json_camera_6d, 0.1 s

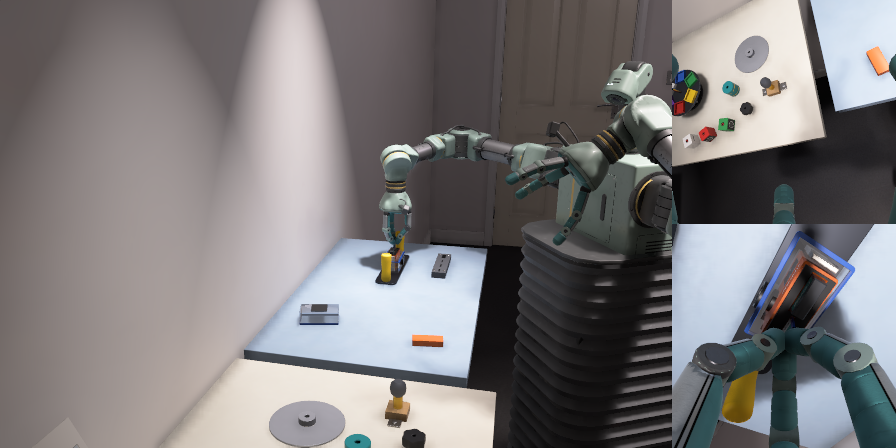R 177 45 1889, 1 96 29, -96 -7 27, 0, tips 0 -6 148, 6 4 147, -7 4 147. L 363 -38 1170, -76 60 23, 7 -27 96, 142, tips 0 82 147, 71 -41 147, -71 -41 147. Base. Camera 1483, -1 -96 -29
{"right": {"position": [0.177, 0.045, 1.889], "rotation": [-0.276, 0.283, -0.919, -0.961, -0.067, 0.268], "gripper": 0.000, "thumb": [0.000, -0.006, 0.148], "index": [0.006, 0.004, 0.147], "middle": [-0.007, 0.004, 0.147]}, "left": {"position": [0.363, -0.038, 1.170], "rotation": [-0.641, -0.750, -0.166, 0.069, -0.271, 0.960], "gripper": 0.142, "thumb": [0.000, 0.082, 0.147], "index": [0.071, -0.041, 0.147], "middle": [-0.071, -0.041, 0.147]}, "base": [0.000, 0.000, 0.000]}

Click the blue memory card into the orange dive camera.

{"right": {"position": [0.178, 0.059, 1.894], "rotation": [-0.276, 0.284, -0.918, -0.961, -0.065, 0.269], "gripper": 0.000, "thumb": [0.000, -0.001, 0.145], "index": [0.000, -0.001, 0.144], "middle": [-0.001, 0.001, 0.144]}, "left": {"position": [0.363, -0.038, 1.169], "rotation": [-0.642, -0.749, -0.166, 0.069, -0.271, 0.960], "gripper": 0.142, "thumb": [0.000, 0.082, 0.147], "index": [0.071, -0.041, 0.147], "middle": [-0.071, -0.041, 0.147]}, "base": [0.000, 0.000, 0.000]}
